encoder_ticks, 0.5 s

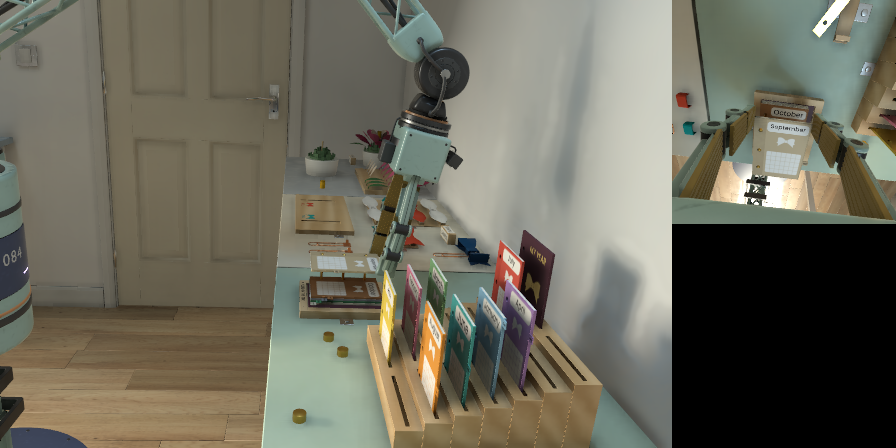R joints 4 52 86 -1 54 -5, 846 -66 96, -21 0 -98, 3 -100 0, 90. Torso joints 149. Base. Camera 701 -1068 466, 5 95 -30, 100 -3 6
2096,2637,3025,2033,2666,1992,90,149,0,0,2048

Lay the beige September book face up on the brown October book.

2096,2668,3029,2032,2629,1994,80,149,0,0,2048
